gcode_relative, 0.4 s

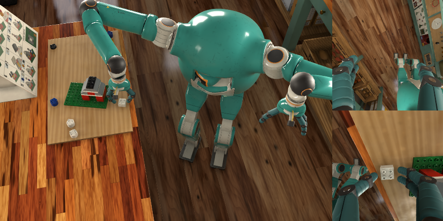R 306 -367 846, 0 -4 -100, 19 -98 4, 43, tips 0 -31 146, 12 30 147, -12 30 147. L 371 296 1032, 1 0 -100, 0 -100 0, 126, tips 0 75 145, 12 -74 147, -12 -74 147. Base. Camera 1152 112 2158, -53 -17 -83, -29 96 -1

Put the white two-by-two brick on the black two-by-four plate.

T1 G91 G1 X0.2 Y0.3 Z-9.4 A0.0 B0.0 C0.0 S43.3
